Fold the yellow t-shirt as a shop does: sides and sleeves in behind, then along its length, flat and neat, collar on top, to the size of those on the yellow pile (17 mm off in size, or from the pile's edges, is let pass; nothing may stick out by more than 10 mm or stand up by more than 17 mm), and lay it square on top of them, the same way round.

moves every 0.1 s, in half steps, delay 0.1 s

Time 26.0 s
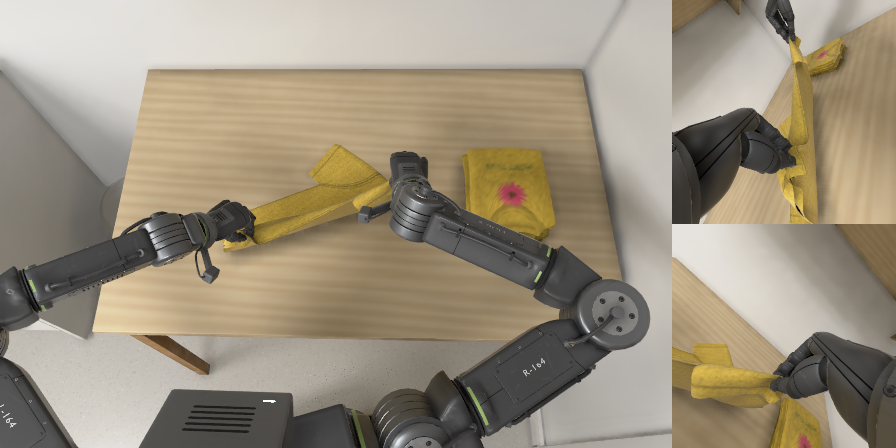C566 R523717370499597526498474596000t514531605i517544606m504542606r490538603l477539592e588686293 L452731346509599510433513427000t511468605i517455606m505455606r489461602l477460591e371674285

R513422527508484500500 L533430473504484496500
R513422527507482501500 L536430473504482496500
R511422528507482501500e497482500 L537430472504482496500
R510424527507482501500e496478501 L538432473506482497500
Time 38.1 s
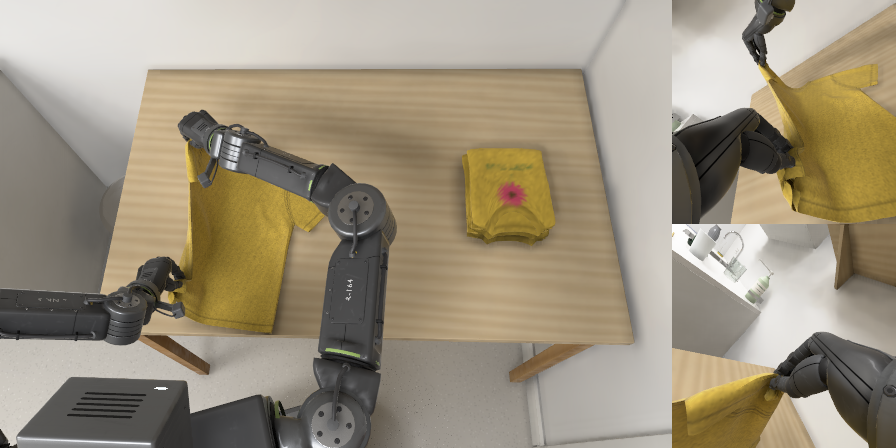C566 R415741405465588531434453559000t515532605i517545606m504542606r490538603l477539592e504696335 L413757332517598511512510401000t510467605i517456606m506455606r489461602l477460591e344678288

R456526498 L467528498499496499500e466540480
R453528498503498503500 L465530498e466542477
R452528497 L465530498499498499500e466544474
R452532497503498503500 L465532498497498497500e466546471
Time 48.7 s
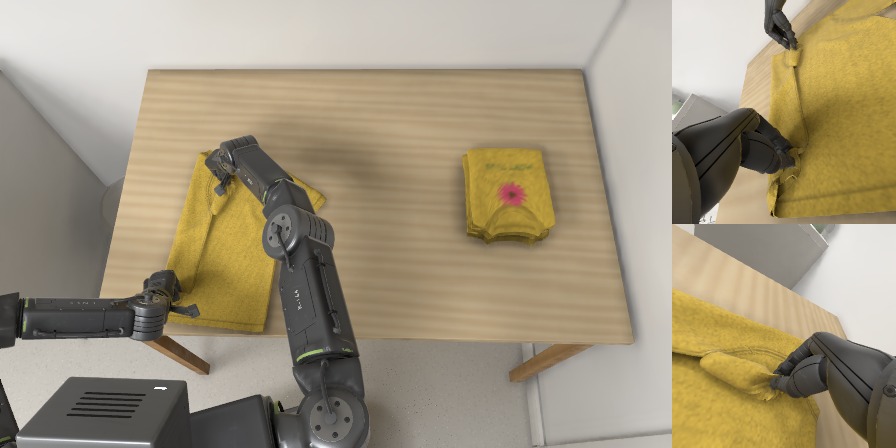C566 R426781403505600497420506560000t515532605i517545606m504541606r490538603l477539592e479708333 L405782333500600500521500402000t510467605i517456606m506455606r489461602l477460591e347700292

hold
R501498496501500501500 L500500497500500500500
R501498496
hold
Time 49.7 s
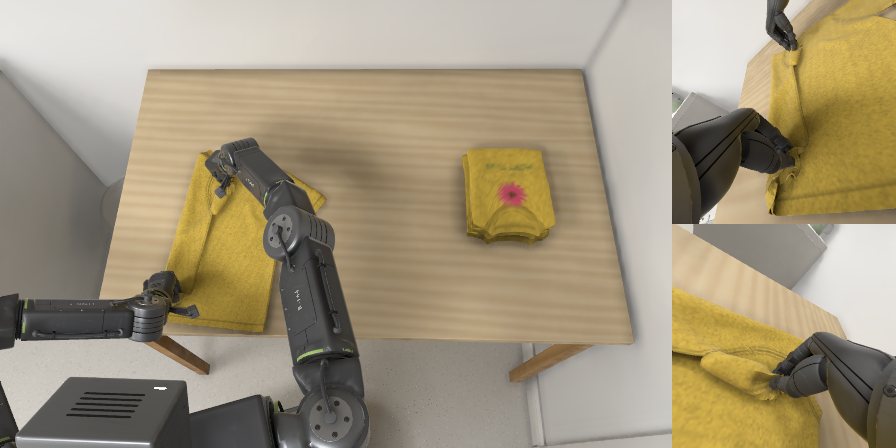C566 R426782403504600497420505560000t515534604i519547606m503544606r489545603l475546593e480707333 L405782332501600500521500402001t511466604i518454606m504452606r488455603l475454593e346700292

R510496490t497478500i499520499m500522500r500520499l502521499 L503500489t502523500i499480499m500486499r501480499
R509496492t498481500i499515499m500515499r501510498 L503500489i500484499m500487499
R509498492t500493499i500506499r501504499l502507499 L503498489t500507500i500493499m500493500r501497499l501494499
R509498492m500501500 L501498490t500501500m500497500l501496499
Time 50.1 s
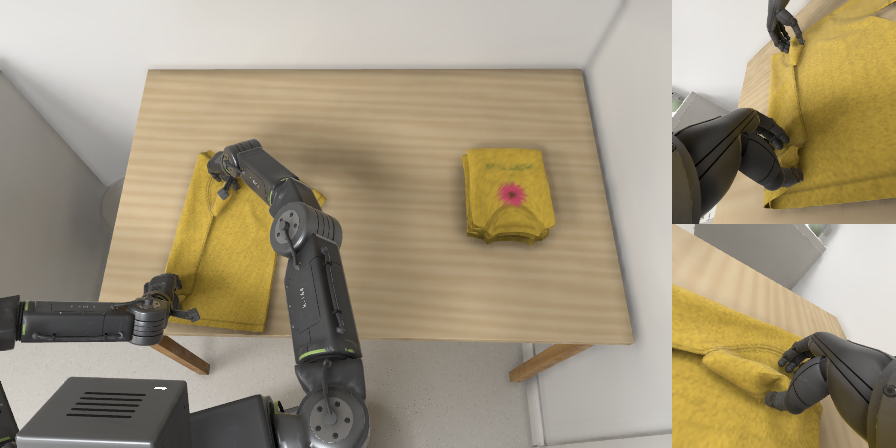C566 R427782402503600497420504560041t512512604i518566605m503566605r489565602l477567592e483706334 L405782331500600500521500402041t513488604i517434605m503435605r489435602l476435593e346701291

R507498493501500501500 L503498492
R506496492 L503500492i500501500
R507496493 L503500492500500503500
R507498493t500500501 L501498493
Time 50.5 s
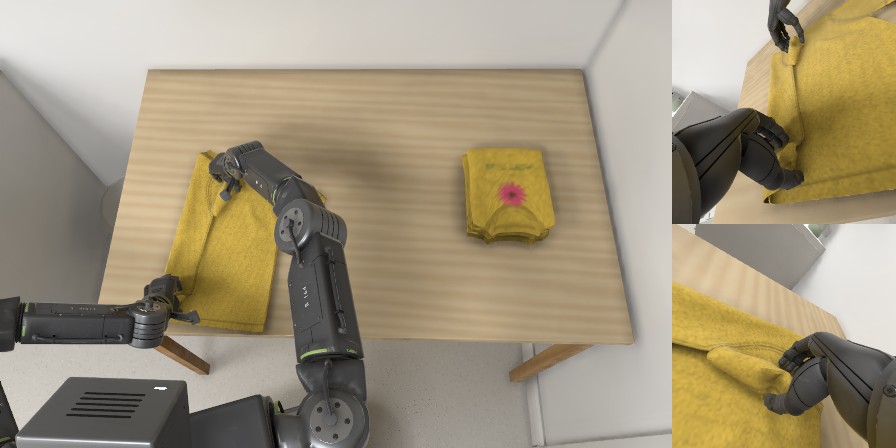C566 R428782401502600498420503560040t513513604i518566605m503566605r489566603l477568592e485704335 L406782330500600500521500402040t513487605i517434605m503434605r490434602l477432592e346701291

R507498493501500501500 L501498493
R506498492 L501498493
R506498492
L503498494
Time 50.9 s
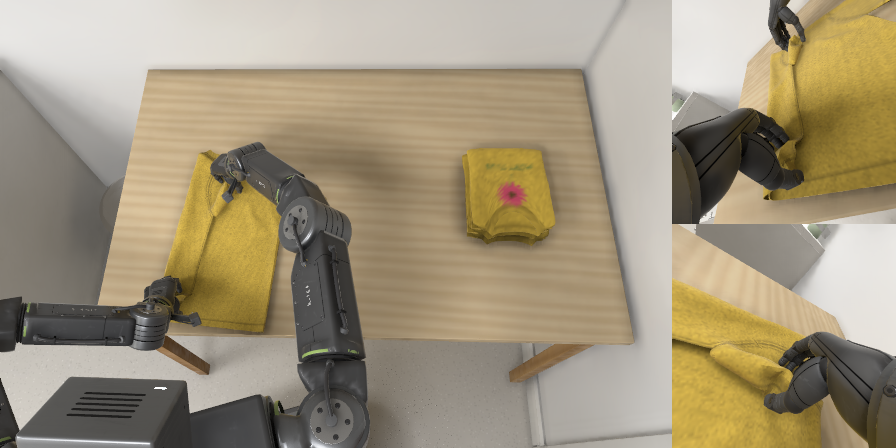C566 R429782400502600499420502560040t513513605i518566605m503566605r489566603l477568592e487703335 L406782329499600500521500402040t513487605i517435605m503434605r490434602l477432592e346701292

R504494493501500501500 L501496496
R506490494 L501492496500502500500
R506484494 L501486496
R504480493 L501480496
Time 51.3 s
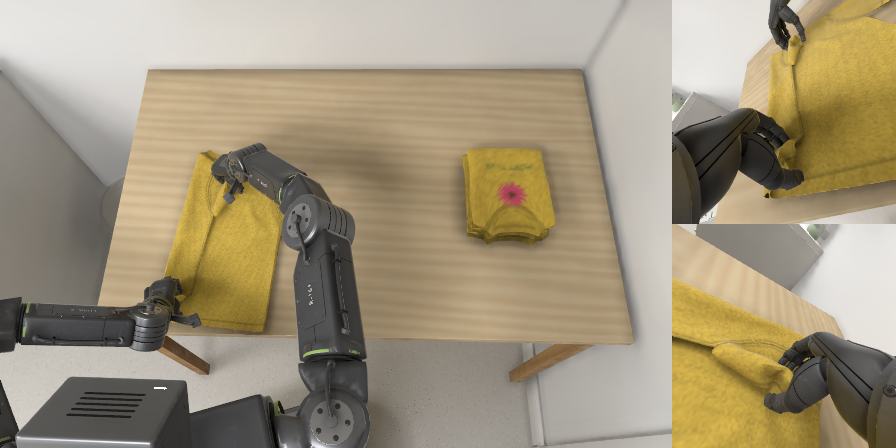C566 R430781400501600499420502560040t513513605i518566605m503566605r489566603l477568592e488701335 L406781328499600500521500402040t513487605i517435605m503434605r490434602l477432592e346701291

R504474493 L501474496500502500500e496480499
R503468494501500501500 L500468494e494476497
R503462494 L500464497500502500500e494472497
R504458496 L500462497500504500500e493472496
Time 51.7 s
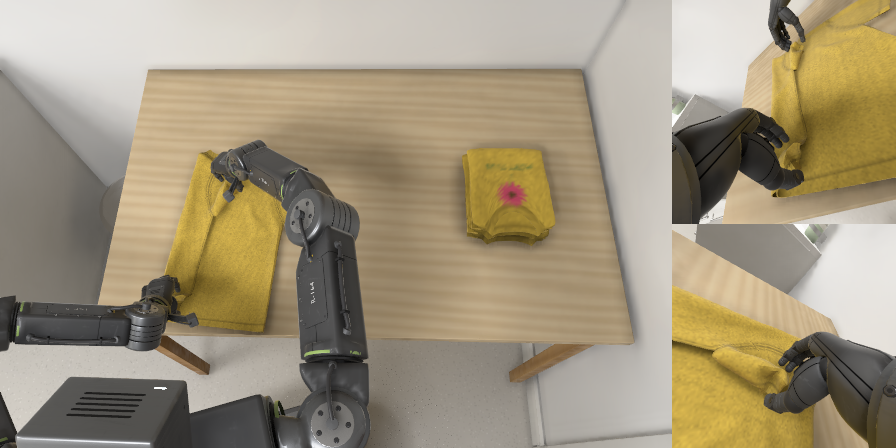C566 R430776399501600500420501560040t513513605i518566605m503566605r489566603l477568592e490697336 L406777328499600500520500402040t513487605i517435605m503434605r490434602l477432592e345697291

R504458496 L500460497
R503458494 L500460497500504500500
R501470496 L500470497
hold
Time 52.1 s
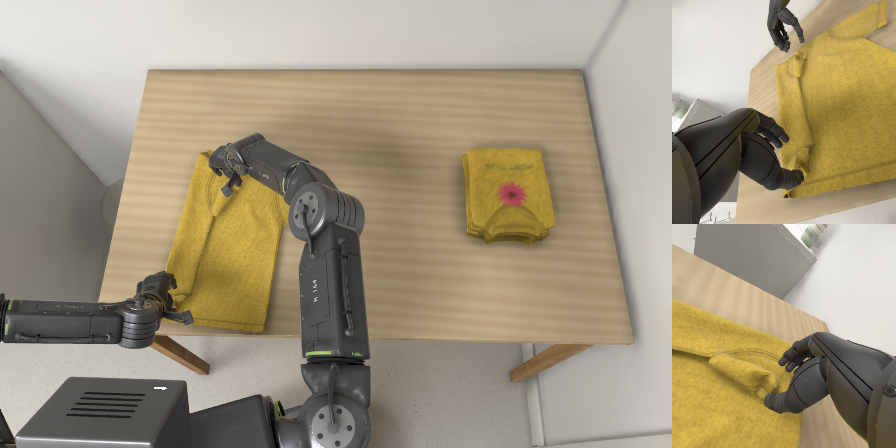C566 R430770399501600500420501560040t513513605i518566605m503566605r489566603l477568592e492692336 L406771328500600500518500402040t513487605i517435605m503434605r490434602l477432592e344694290

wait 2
L501498499
hold
R499500499501500501500t500499500i500501500m500502500r500502500l500501500 L500500500500502500500t500497500i500501500r500501500l500502500
R494504503501498501500 L497504503501506499500t500492499i500504500m500502500
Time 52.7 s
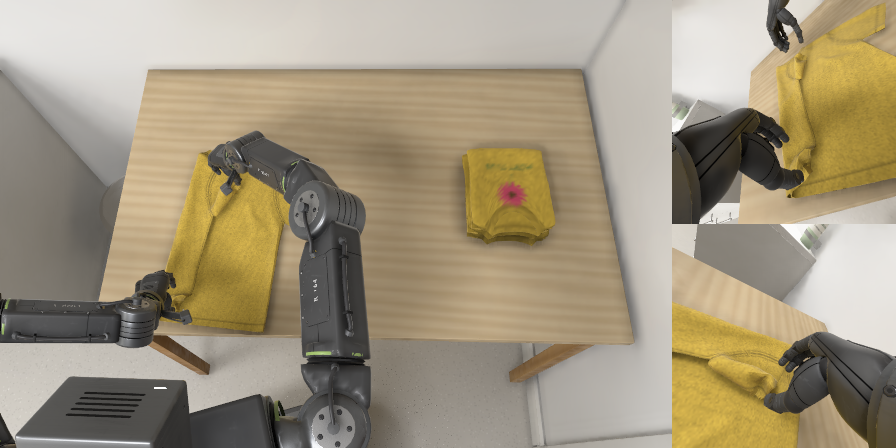C566 R430769399501600500420501560040t513513605i518566605m503566605r489566603l477568592e492691336 L406770328499600500517500402040t513487605i517435605m503434605r490434602l477432592e344692290

R487508507503496503500 L494508508501510499500t500497500i500501500m500501500
R483512508 L493512510501512499500t500501500m500501500
R483516508503496503500 L491516511500512500500
R484518507500494503500 L494518508500512500500
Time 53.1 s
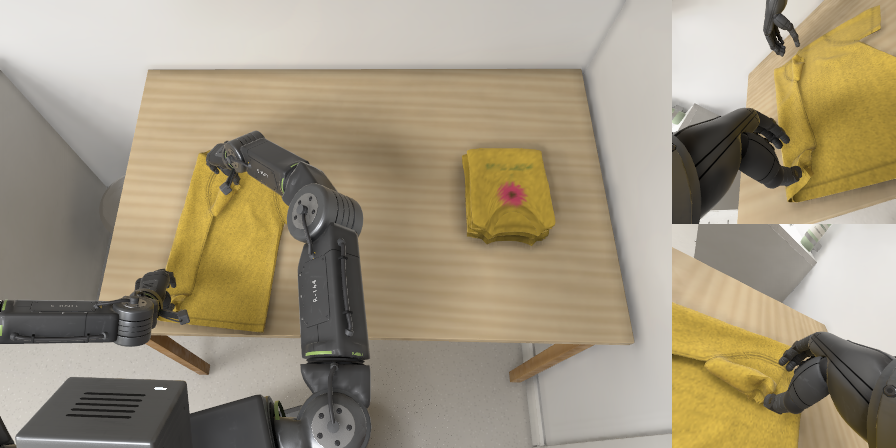C566 R428771401499600501419499558042t513512605i518567605m503567605r489568603l477569592e490696336 L405771329500600500512500401035t513484604i517436605m503436605r490435602l477434592e342693289

R489520506 L496520507500512500500
R493524504501496501500 L497522506e501510501
R496524501 L497524503500506500500e503510503
R499524499501496501500 L499524501
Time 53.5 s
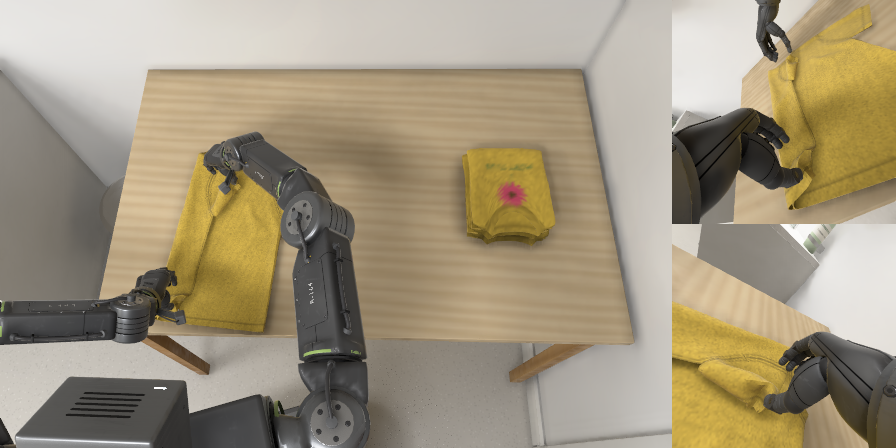C566 R426775402498600501417498556042t513512605i518567605m503567605r489568603l477569592e487702335 L404775331500600500506500400037t513485604i517436605m503436605r490435602l477434592e342694288

R501524499 L500524500
R501524499 L501524499501502499500
R500524497 L501524499
R500522497 L499522499
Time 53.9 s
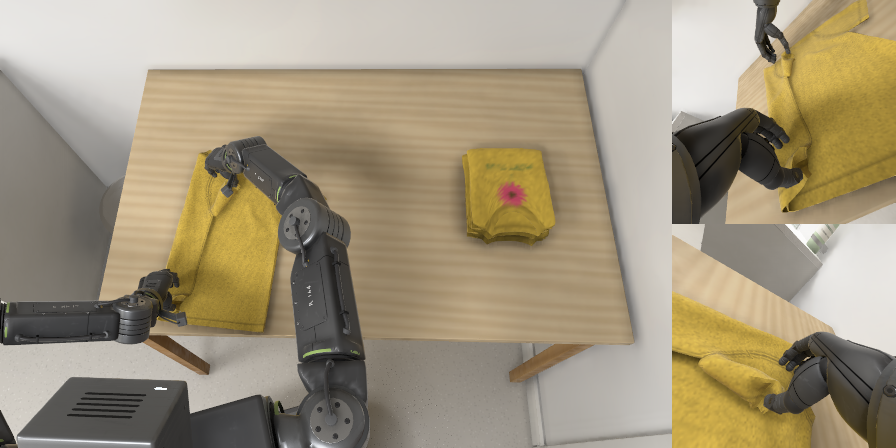C566 R426779403498600501416498555042t513512605i518567605m503567605r489568603l477569592e485707334 L404779331500600500505500400037t513485604i517436605m503436605r490435602l477434592e342697289

R499516496 L499518499
R500508497
hold
hold
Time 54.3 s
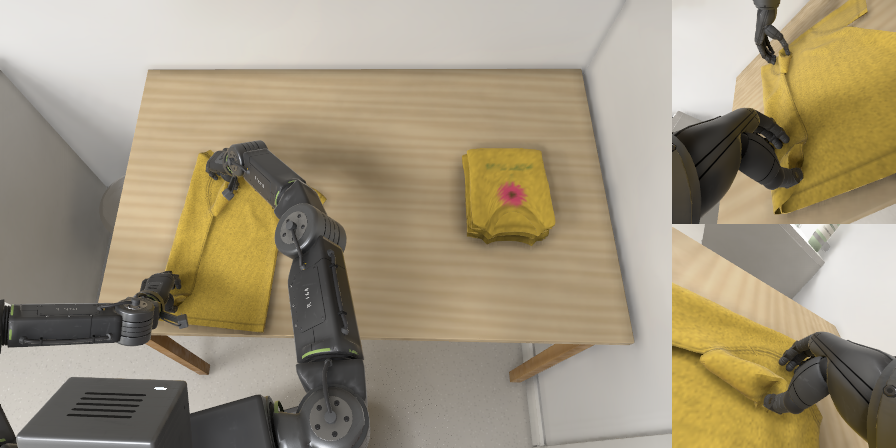C566 R426782403498600501416498555042t513512605i518567605m503567605r489568603l477569592e484709334 L404782331501600500504500400037t513485604i517436605m503436605r490435602l477434592e342699288

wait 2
L501500499
R501500496
L501502499
hold
R501500496 L500502497
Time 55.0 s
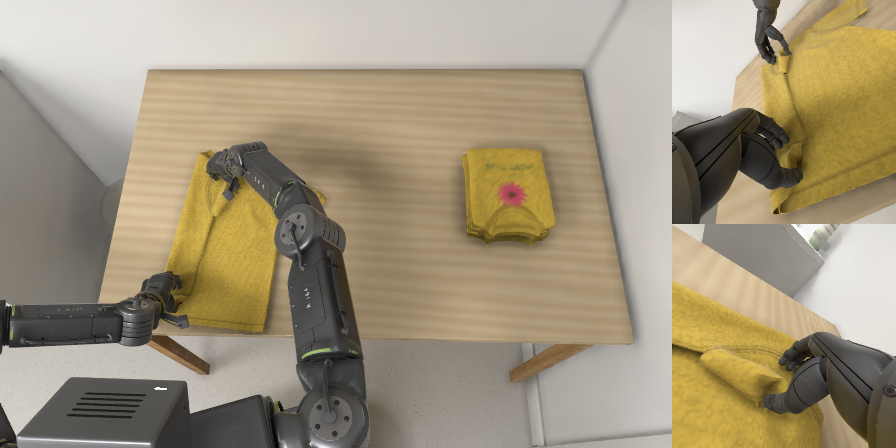C566 R426782403498600501416498555042t513512605i518567605m503567605r489568603l477569592e484709334 L404783331501600500504500400037t513485604i517436605m503436605r490435602l477434592e342700289

L500502497
R501500496
R501500496 L501502499
hold
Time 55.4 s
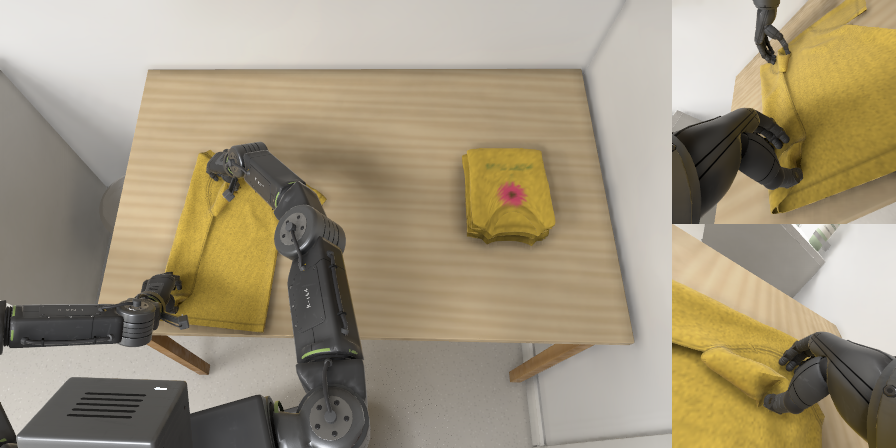C566 R426783403498600501416498555042t513512605i518567605m503567605r489568603l477569592e484710334 L404783331501600500505500400037t513485604i517436605m503436605r490435602l477434592e342700289

hold
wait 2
R501502496 L500502497
L500506497
L499506499
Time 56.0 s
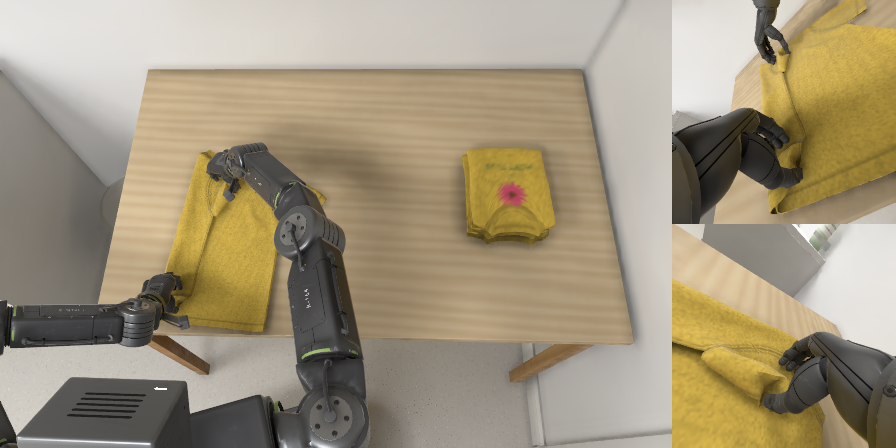C566 R426783403498600501416498555042t513512605i518567605m503567605r489568603l477569592e484710334 L404784331501600501504500400037t513485604i517436605m503436605r490435602l477434592e343700289

L500506500
hold
R501500496
hold
hold
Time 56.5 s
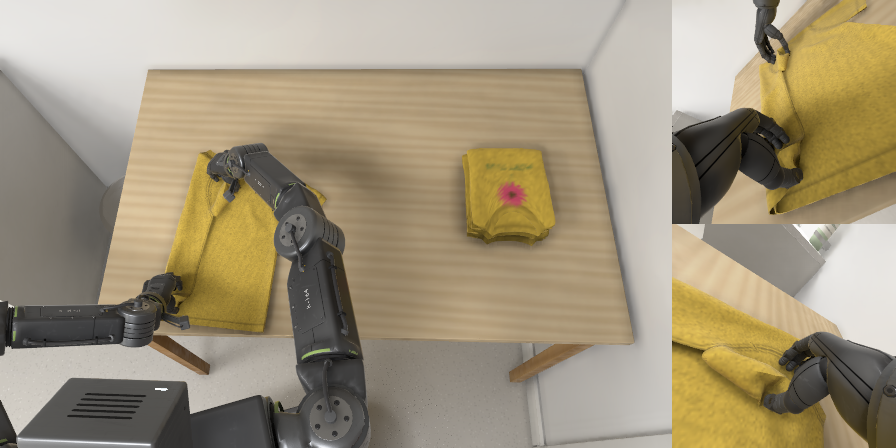C566 R426784402498600501416498555042t513512605i518567605m503568605r489568603l477569592e484710333 L404784331500600501504501400037t513485604i517436605m503436605r490435602l477434592e343701289

L500500497
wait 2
Rt500497499i500503500m500502500r500502500l500503500 Lt500504501i500496501m500496501r500497500l500497500
Rt500490499i500508500m500508500r500508500l500508499 L501502496500498500500t500510500i501489500m500489500r500492500l500491500
R503500497t500482499i500513500m500513500r500513500l500511497 L503502494500494500500t500516499i501483499m500484500r500488500l500489499
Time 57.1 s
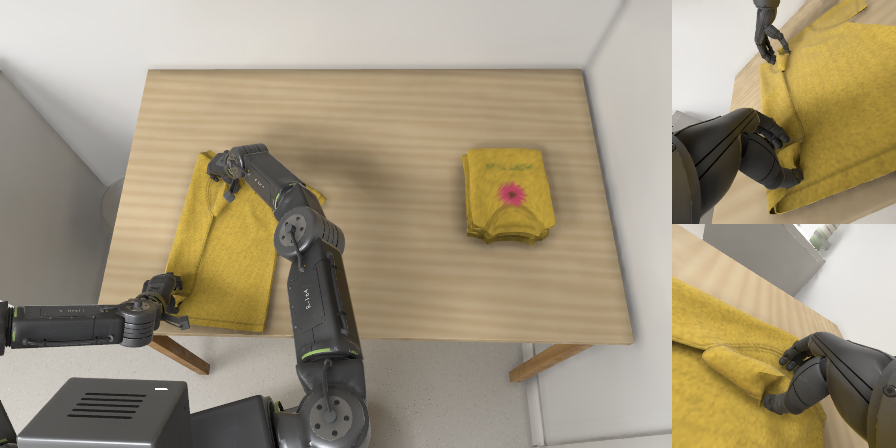C566 R426784402498600501416498555048t512509604i518570605m503570605r489571603l477573592e484710333 L404784331500600501505501400044t513489605i518433606m503432605r490432602l477429592e343701289

Rt500483500i500513501m500515500r500515499l500512495 L503500492499492501500t500514499i501484499m500484500
Rt500490500l500507497 L504500490499492501500t500505500i500489499m499489500l500497499
R501500496i500505499m500507499 L504500490500492500500t500499500
Rm500505499r500502500l499504498 L504502493500492500500t500494501i499504501m500501500r500504500l500503501
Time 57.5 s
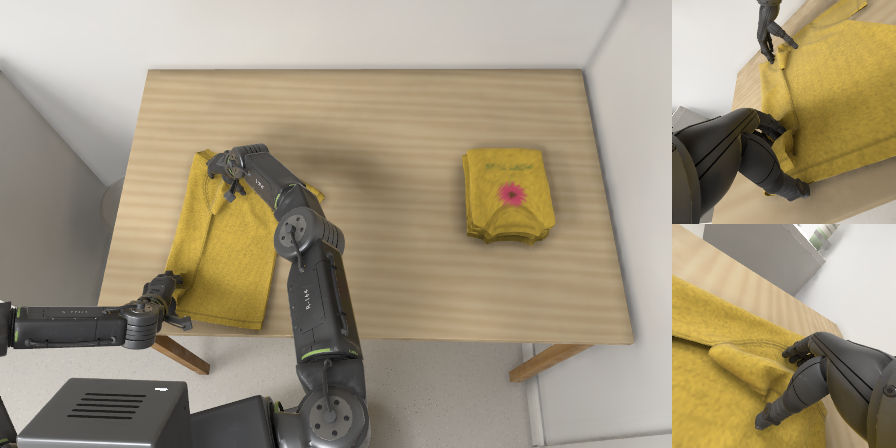C566 R426784403498600501416498555079t512492604i518584606m503585605r489585602l477583588e484711333 L404784330500600500509500400070t513500604i518416604m503418605r490423602l477422591e343702289

L503502492500490500500t501486500i499511501m500507500
R503498494i500503499 L503500492500490500500t501477499i499516501m500510500
Ri500504498m501500500 L504500490499490499500t501478498i500515500m500509500r500502500
Rm500499500 L504502490499492499500t500488498i500511500m500509500r500506500l500506500
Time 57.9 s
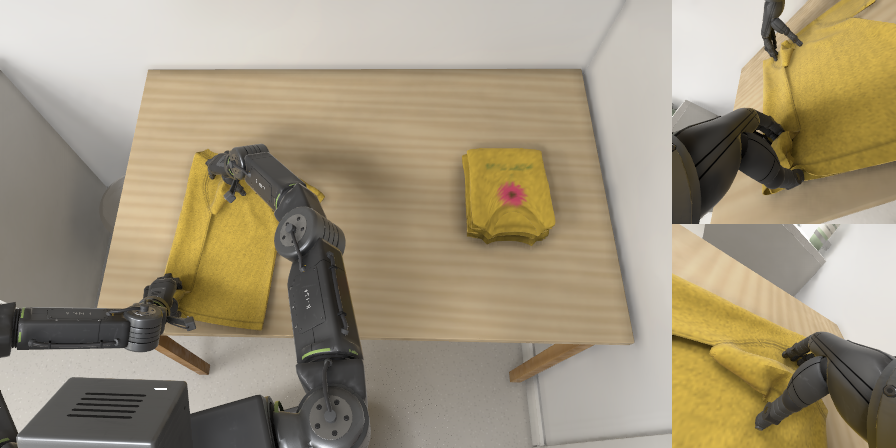C566 R426784402498600501416498555080t512493604i518583606m503588605r489586602l477584588e484710334 L405784329500600501515501401038t513479604i517430606m503426605r490427602l477425592e344703289

R504500496i500505498m500498500 Li500509499m500509500r500510500l500511500
Ri500505498 L503502494t500501500m500508500r500511500l500511500
Ri500505497 Lt500503501r500508500l500507500
Ri500505497m500499501 L501500496t499504501m500504500r500505500l500504500
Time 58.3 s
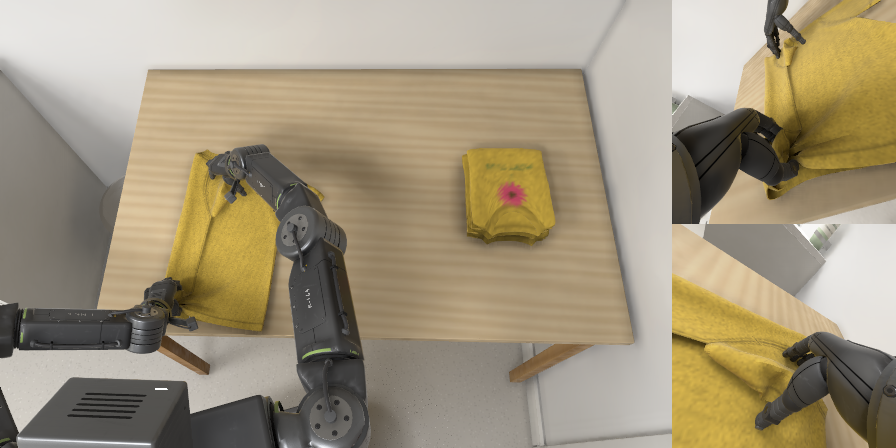C566 R426784402498600501416498555080t512493604i518584606m504586605r489586602l477584588e484710334 L405784328501600501517501401028t513476603i517437605m503435605r490439602l477438592e344704290

Ri500504497 Lr500504500l500503500
Ri500505497 Lt500503500
Ri500504497 Lt500502500l500502500
Ri500500501
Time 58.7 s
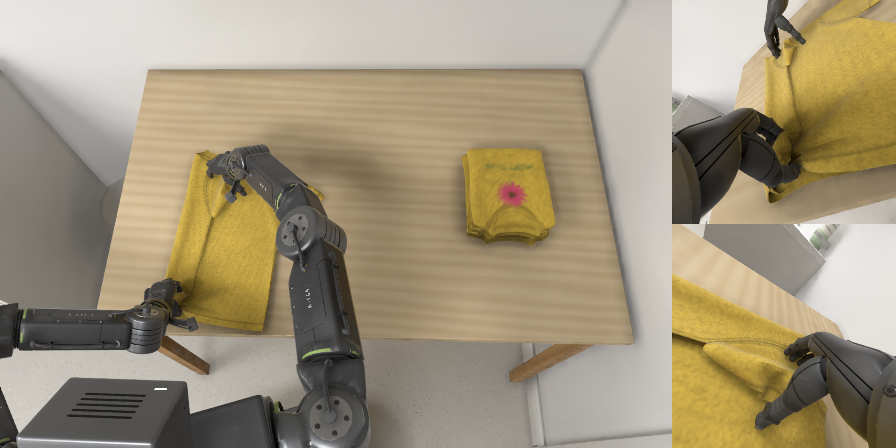C566 R426784402498600501416498555080t513493604i518589603m504586605r489586602l477584588e484710334 L405784328501600500517500401031t513480604i517438605m503436605r490442602l477441592e344704290

Ri500497502m499499500 Lt500501500i500501500
hold
R501496496t500506500i500490501m500494500r500494500l500495502 Lt500502500l500499500
R501492496t500512500i500486500m500489500r500488500l500490504 Lt500503500i500499500m500501500r500497500l500497500
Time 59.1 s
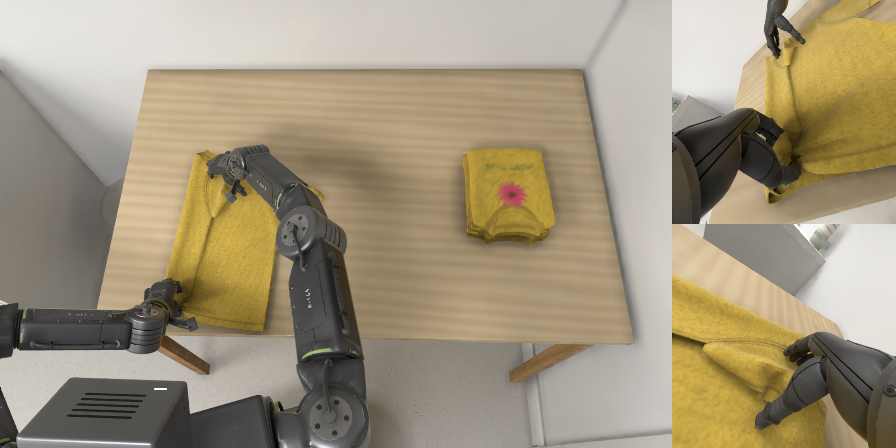C566 R426784402498600501416498555077t513494605i518584605m504585605r489585602l477583588e485710334 L405784328501600500517500401032t513481604i517438605m503436605r490443602l477441592e344704290

R501488496501500499500t500512500i500488500m500488500r500488500l500490503 L501496499499500501500t500504500r500494500l500494500
R501484496t500503500i500499500m500499500r500494500l500498501 L501492499i500498500m501500500r500493500l500494500
R501480496500500497500t500515499i500492500m500495499r500493500l500497499 L501488499
R501476496t501528496i500484499m500491499r500493500l499497499 L501484499
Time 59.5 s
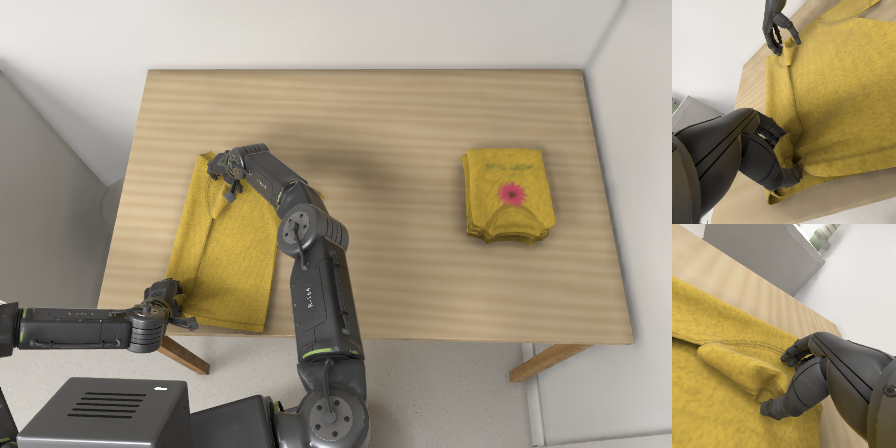C566 R427782402498600501416498555056t513506605i518574605m504576605r489573602l477572592e486708334 L405783328500600500517500401036t513485604i517436605m504436605r490436602l477435592e344703290

R501476496t502535492i500479498m500487499 L500480497
R500476497t500491500i500504500m500499500r500502500l500503500 L500478497m499500500
R500482497t499479503m500503501r500503500l500504500 L500482497
hold
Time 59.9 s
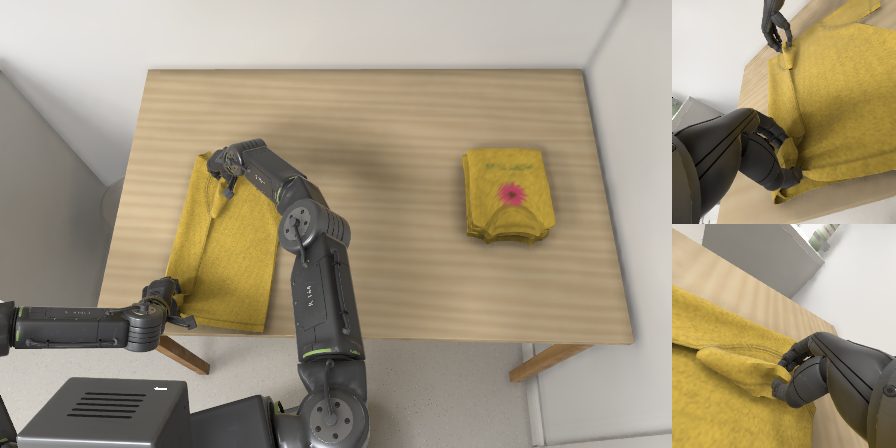C566 R427779402499600501416499555038t513517604i518567605m504569605r489570602l477572592e486705335 L405780328500600500517500401037t513485604i517436605m503436605r490435602l477434592e344701289

hold
R501498496m500501500
hold
hold
R501488496501500501500t500501500i500499500m500499500r500499500l500499500 L501488499m500501500r500501500
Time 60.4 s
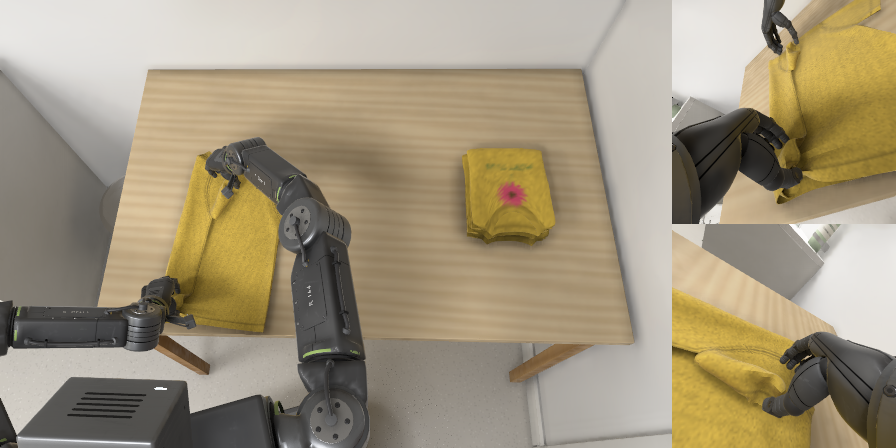C566 R427779402499600501416499555050t512508605i518570605m504571605r489571602l477573592e486705335 L405780328500600500517500401037t513485604i517436605m503436605r490435602l477434592e343701289

R501478496503500503500t500505500i500495500m500495500r500495500l500495500 L501476499500502500500t500496500i500504500m500505500r500505500l500504500
R501472496503500506500l500495500 L500470500
R501472496503502506500t500505500i500495500m500495500r500495500l500495500 L501470501500504500500i500504500m500505500r500505500
R501476496503502506500t500504500i500495500m500495500r500495500l500495500 L500474503t500497500i500504500m500505500r500506500l500504500
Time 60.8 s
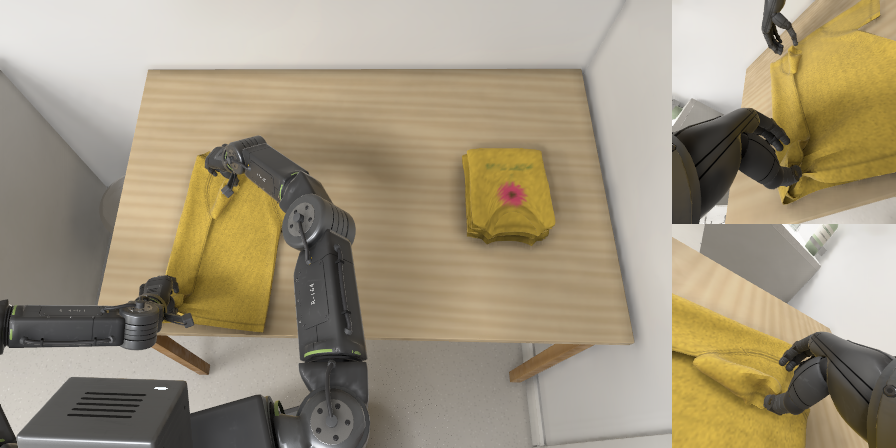C566 R426775402497600502417496555040t513513605i518565605m504566605r489566602l477567592e489701335 L405776328500600500516500401029t513482604i517440605m503441605r490440602l477438592e343698289

R501484496503502506500t500504500i500495500m500495500r500495500l500495500 L501482504m500505500r500506500l500504500
R500490497503500506500t500504500i500495500m500495500r500495500l500495500 L500490506500504500500t500497500i500503500m500505500r500506500l500505500
R497494497503500506500t500504500i500495500m500495500r500495500l500495500 L501494510i500503500m500505500r500506500l500505500
R494498500504500504500t500504500i500495500m500495500r500495500l500495500 L501498513501504501500t500497500i500503500m500505500r500506500l500506500
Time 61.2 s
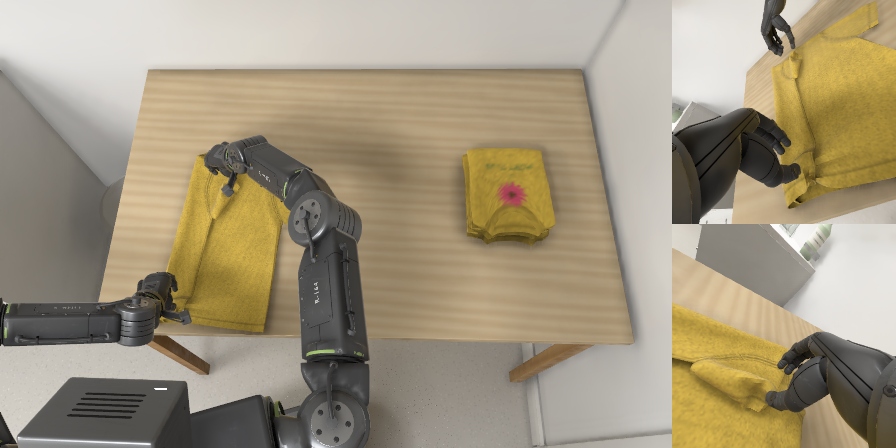C566 R426773402494600504417493555029t513517605i518559605m504559605r489559602l477561592e491700336 L405774330500600500514500401021t513479604i517444605m503447605r490448603l477444592e342697288

R490500501504502504500t500505500i500495500m500495500r500495500l500495500 L501500516500504500500i500503500m500505500r500506500l500506500
R486500503504502504500t500505500i500495500m500495500r500495500l500495500 L501502518500506500500t500497500i500503500m500505500r500506500l500506500
R483500503503502506500t500505500i500495500m500495500r500495500l500495500 L500502523501506499500t500497500i500503500m500505500r500506500l500506500e508494506
R480502503503502506500t500505500i500495500m500495500r500495500l500495500 L500502523501506499500t500496500i500503500m500505500l501506500e508494506
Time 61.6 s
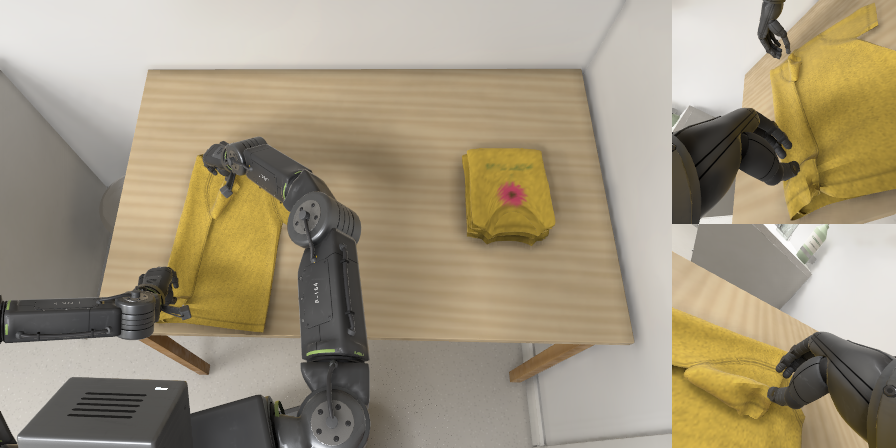C566 R424773403491599506418489556017t513523605i518553605m504553605r489553602l477554592e490701335 L405774333500600500511500401013t513476604i517447605m503453605r490455603l476451592e343696289

R480502503503500506500t500505500i500495500m500495500r500495500l500495500 L500502523i500504501m500505500l501505500
R482504504504500504500t500505500i500495500m500495500r500495500l500495500 L500504520500504500500t500496501
R484502504504500504500t500505500i500495500m500495500r500495500l500494500 L500504520t500496501i500505500
R487504501t500505500i500495500m500495500r500495500l500494500 L501504516501504501500t500495500i500507499
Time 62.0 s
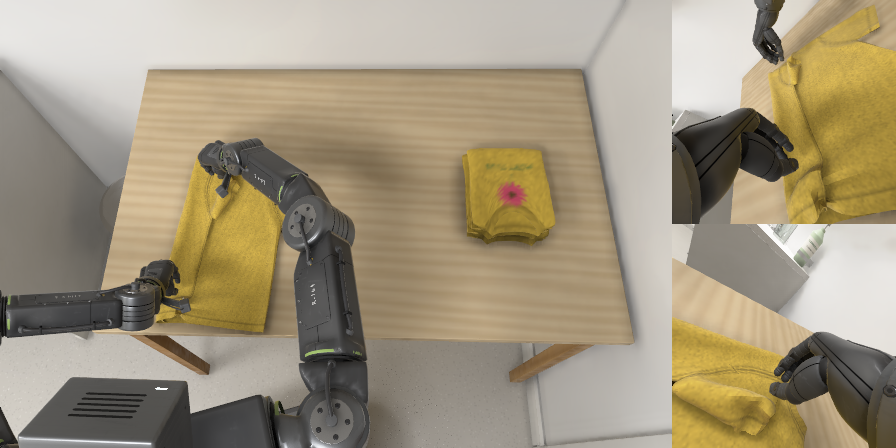C566 R421774404489599508418486556005t513529605i518547606m504547606r489547602l476548592e487704335 L405775337500600500509500400004t513471605i517452606m503458605r490457603l477456592e344696290

R492504500503502503500t500505500i500495500m500495500r500495500 L500504511t500493500i500507500
R494506500503502503500t500506500 L501506507t499494500
R499508499t500504499m500499499 L500510503t500497500i500501500
R500512497501500501500t501510496i499494497m500497498 L501514501t501490496i500506498m500503499
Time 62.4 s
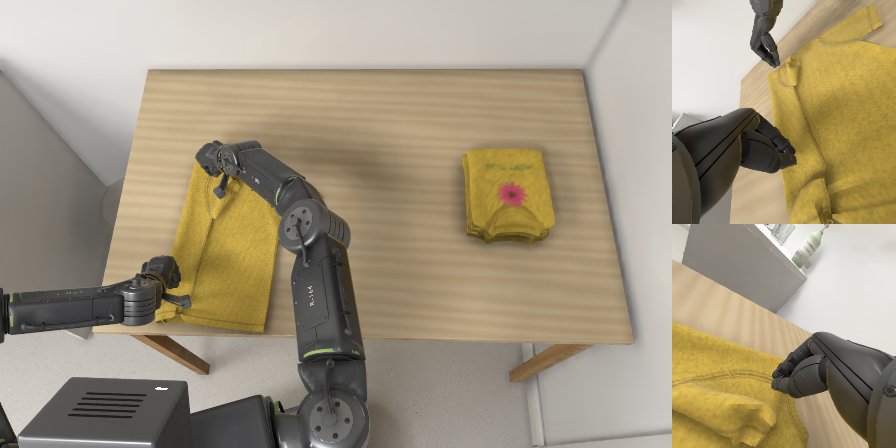C566 R419776405487599509419484556000t513534605i518543606m504542605r489542602l476544592e486706334 L405776339500600500507500400000t513466605i517457606m503458605r490457603l477456592e344697290

R500516497501500501500t502518492i499489495m500495497 L500518500t502483493i499510496m501504498
R500520497t501513495i499492497m500496499 L501522499t502478490i499513495m501506497
R500524497501500501500t501503499i500497499m500499500 L501524499t502487494i499509496m501503498
R500526497 L501526499t501498499i500504499m500500499
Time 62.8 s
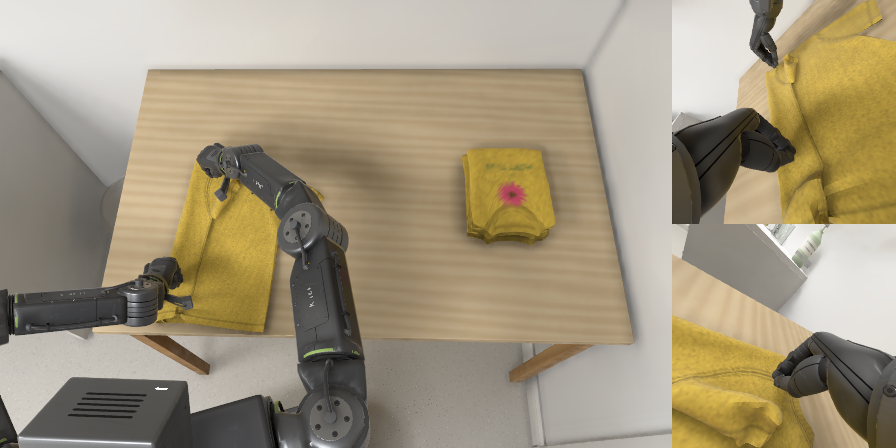C566 R419779405486599510419483556000t512537604i518543606m503541605r489542602l476544592e485710334 L405779339500600500507500400000t512462604i519458606m504460605r490457603l477456592e345699291

R501526496501500501500 L501526499t500501500i499501500m499499500
R501520496t500503499i500497499 L499518499t500498499i500501500m499500500
Li500502499
L500502497i500503499m500504500r500504500l500502500
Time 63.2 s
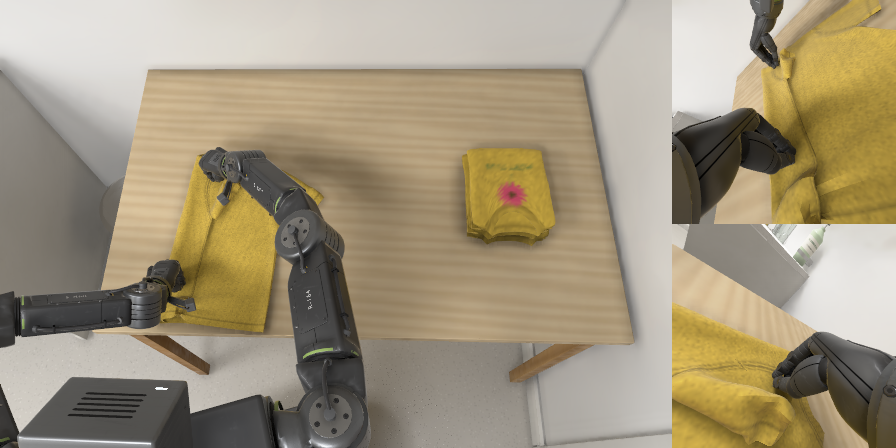C566 R419783405486599510419483556000t512535604i518543606m503541605r489542602l476544592e483714333 L405783339500600500507500400000t512464604i518457606m503459605r490457603l477456592e345702291

Rt501509497i499493498m500497499r500496500l501496500 Lt502485494i499509496m501507498l500504500
Rt503521490i498486494m500494497 Lt504474487i498516493m501509496
Rt505531482i497480490m501491495 Lt505469482i497519490m502510494
hold
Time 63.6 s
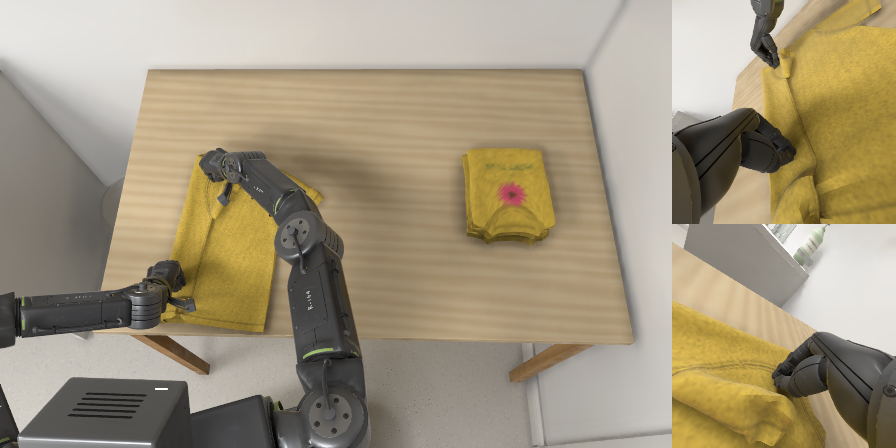C566 R419783405486598510419483556000t511540602i518542605m502540604r489538602l477540592e483714333 L405783339500600500507500400000t513461603i518457606m505461605r490461603l477460592e345702291

hold
R504496493t506524485 L500498494
R509496492499500499500 L501498490t506474484m502509495
R513496490497498497500t506524485 L502498487
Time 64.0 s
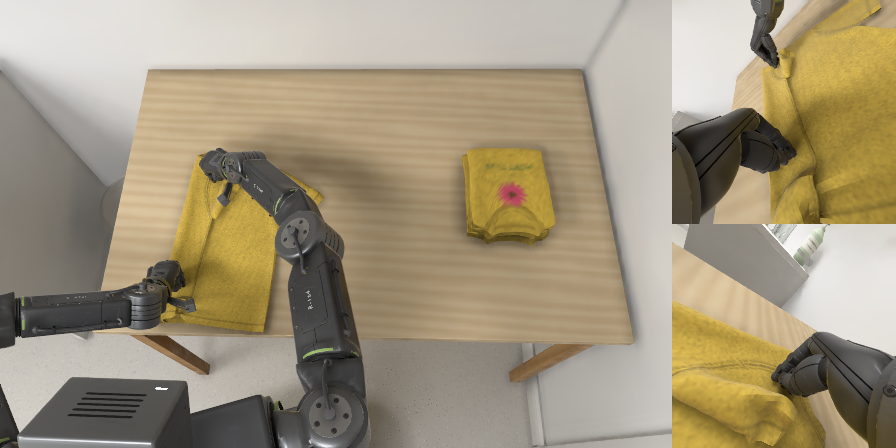C566 R419783405486599510419483556000t511543602i518540605m502540604r489538602l477540592e484713333 L405783338500600500507500400000t511458602i518460605m502461605r490461603l477460592e345702291

R513498490 L502500484i498516491
R511498489499498496500 L500500486e499498499
R511498489499500496500t504513494i498490496m502496498r500502500l500501500 L500500486e500496500
R513496490499500496500t502508496i499493498m502498499r500504500l500504500 L502498484
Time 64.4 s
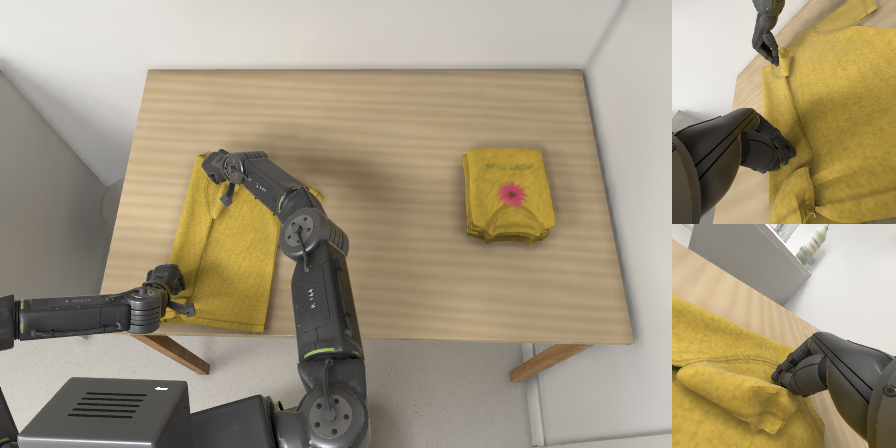C566 R421783404488599509418485556000t511543602i518540605m502540605r489538602l477540592e486712333 L405783336500600500507500400000t511458602i518460605m502461605r490461603l477460592e345702290

R513498490497500497500t504517490i499487494m502494497r501500500l499501500 L502498484
R513496490497498497500t506525484i498481490m501491495r500498500l499499500 L500498483
R511496489497498497500l500498500 L502500484
R511498489497498497500m500490495r500499500 L502500484
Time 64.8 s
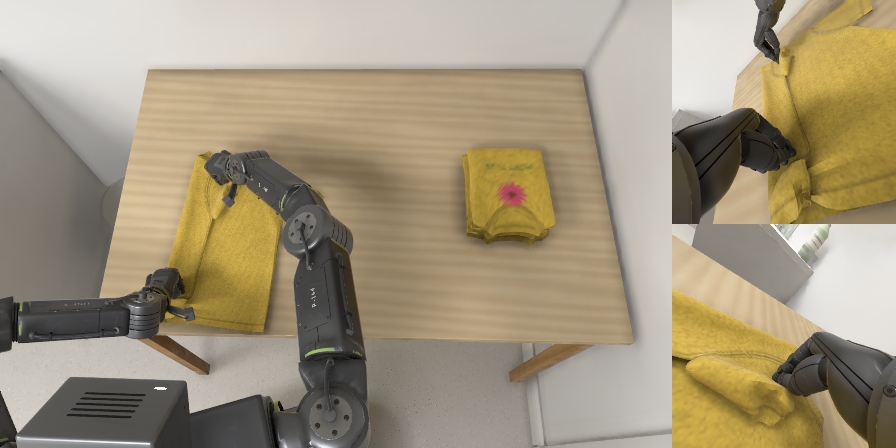C566 R423783403490599507418488555000t512541602i517539605m506541605r489538602l476540592e488710334 L405783334500600500507500400000t511457602i518459605m502461605r490461603l477460592e344702290

R513498490499500496500i498483491 L502500484i498517491
R513498490499500496500 L499498484t506477485
R513496490499500496500 L499498484499500499500
R513496490497498497500 L502498484
